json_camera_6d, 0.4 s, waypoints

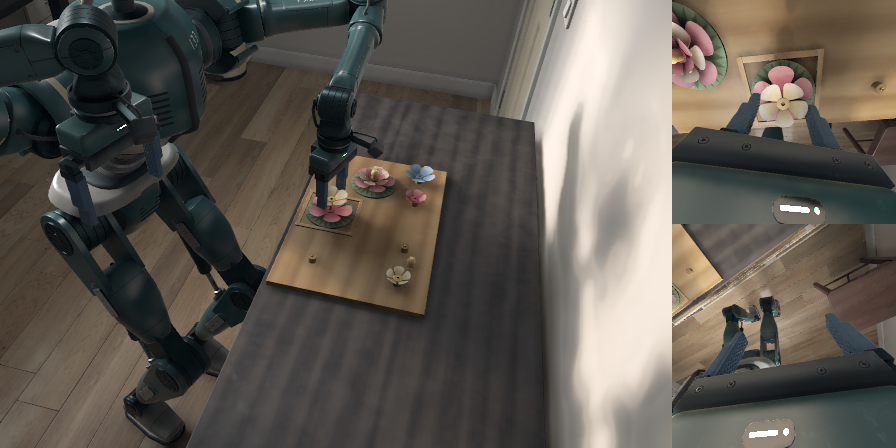R -283 -45 779, -5 74 66, -49 56 -67, 110. L -9 -63 1220, -5 75 66, -52 55 -66, 64. Base. Camera 832, 5 -74 -67
{"right": {"position": [-0.283, -0.045, 0.779], "rotation": [0.872, 0.360, -0.332, -0.487, 0.562, -0.669], "gripper": 0.110}, "left": {"position": [-0.009, -0.063, 1.220], "rotation": [0.853, 0.374, -0.365, -0.520, 0.545, -0.657], "gripper": 0.064}, "base": [0.000, 0.000, 0.000]}

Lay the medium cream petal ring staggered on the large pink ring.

{"right": {"position": [-0.283, -0.045, 0.779], "rotation": [0.872, 0.360, -0.332, -0.487, 0.562, -0.669], "gripper": 0.110}, "left": {"position": [-0.010, -0.061, 1.222], "rotation": [0.852, 0.376, -0.363, -0.521, 0.545, -0.658], "gripper": 0.063}, "base": [0.000, 0.000, 0.000]}
